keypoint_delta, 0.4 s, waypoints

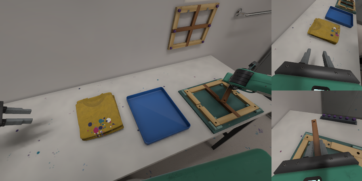R 567 489 527, 50 65 57, 75 0 -66, 21. L -434 429 266, 61 68 41, 57 -1 -82, 43. Base. Camera 572, 0 72 69, 100 0 0

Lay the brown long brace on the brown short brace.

R441503484563500436520500454 L500500500500500500500500500 B500500500
